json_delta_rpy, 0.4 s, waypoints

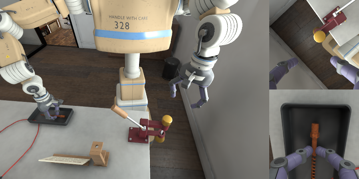R 298 -458 22, 0 0 -100, 98 -19 0, 3, tips 0 -10 146, 0 10 146. L 462 139 296, 0 0 -100, -72 -70 0, 60, tips 0 39 145, 0 -38 146. Base. Camera 724 -80 619, -71 11 -70, 11 99 4

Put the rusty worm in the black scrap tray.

{"right": {"position": {"x": 0.2, "y": 0.4, "z": 5.6}, "rotation": {"roll": 1.3, "pitch": -0.5, "yaw": -0.1}, "grip": 0.12, "thumb": {"thumb_x": 0.0, "thumb_y": -8.2, "thumb_z": 0.3}, "index": {"index_x": 0.0, "index_y": 8.3, "index_z": 0.5}}, "left": {"position": {"x": 0.0, "y": 0.1, "z": 0.0}, "grip": 0.48, "thumb": {"thumb_x": 0.0, "thumb_y": 1.0, "thumb_z": 0.0}, "index": {"index_x": 0.0, "index_y": 0.0, "index_z": 0.1}}, "base": {"forward": 0.2, "left": 0.1, "turn_left": 0.0}}
